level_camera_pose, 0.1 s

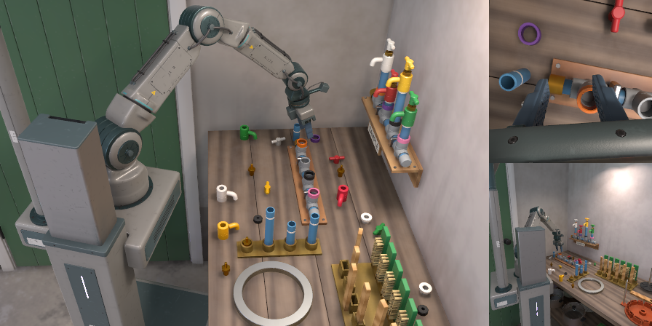R 214 1035 1401, 25 96 9, 32 0 -95, 47. Base. Camera 1898, 1 64 76, 100 -1 0
R553759600525596509532500405047 B500500500

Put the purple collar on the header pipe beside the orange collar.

R559762610524596511541500409051
